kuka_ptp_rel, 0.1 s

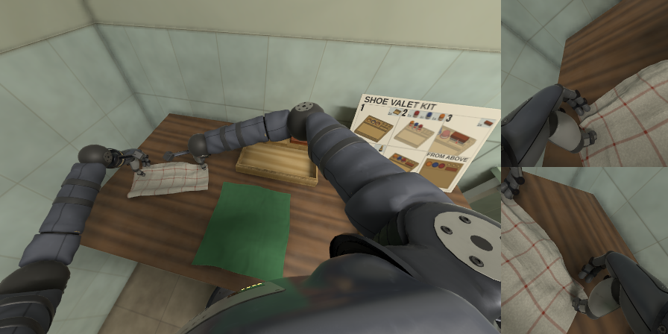R joints 81 15 -105 80 45 -62 84, 622 -11 22, 0 0 -100, 100 0 0, 35, tips 15 22 125, 24 72 125, 6 72 125, -10 41 64, -22 40 58. L joints 45 26 -35 71 39 -63 6, 686 223 20, 0 0 -100, -97 26 0, 35, tips 15 -22 124, 24 -72 125, 6 -72 125, -10 -40 66, -21 -39 59. Torso joints 676. Base. Head -22 52. Camera 120 -28 580, 57 -23 -79, -38 -92 0

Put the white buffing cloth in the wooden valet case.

R: PTP_REL {A1 0.57, A2 0.54, A3 0.36, A4 0.96, A5 0.38, A6 -0.61, A7 -0.19}
R: GRIP(34.4)
L: PTP_REL {A1 0.29, A2 0.41, A3 0.20, A4 1.01, A5 0.22, A6 -1.05, A7 0.28}
L: GRIP(34.2)
